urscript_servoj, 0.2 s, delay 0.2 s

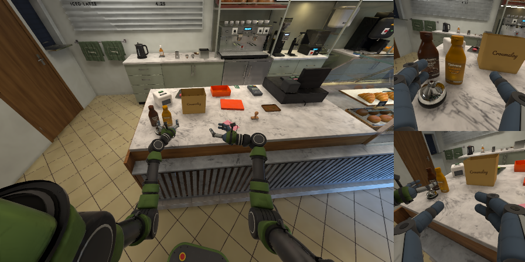R joints -3 25 88 84 -87 34, 702 17 188, 66 73 -18, 73 -68 -9, 52, tips 0 -35 145, 12 34 147, -12 34 147. L joints 13 12 96 58 -37 39, 755 346 136, 92 39 -8, 39 -92 0, 105, tips 0 62 145, 12 -60 147, -12 -60 147. Torso joints 607. Camera 115 17 717, 71 14 -69, 20 -98 0
servoj([-0.0511, 0.4384, 1.5301, 1.4626, -1.5170, 0.5856]) # right
rq_move(150) # right
set_thumb([0.000, -0.035, 0.145]) # right
set_index([0.012, 0.034, 0.147]) # right
set_middle([-0.012, 0.034, 0.147]) # right
servoj([0.2329, 0.2076, 1.6686, 1.0147, -0.6427, 0.6794]) # left
rq_move(43) # left
set_thumb([0.000, 0.062, 0.145]) # left
set_index([0.012, -0.060, 0.147]) # left
set_middle([-0.012, -0.060, 0.147]) # left
set_torso([0.607])

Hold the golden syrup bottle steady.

servoj([-0.0511, 0.4381, 1.5293, 1.4627, -1.5169, 0.5847]) # right
servoj([0.2279, 0.3386, 1.3672, 1.1867, -0.5028, 0.4582]) # left
rq_move(42) # left
set_index([0.012, -0.061, 0.146]) # left
set_middle([-0.012, -0.061, 0.146]) # left
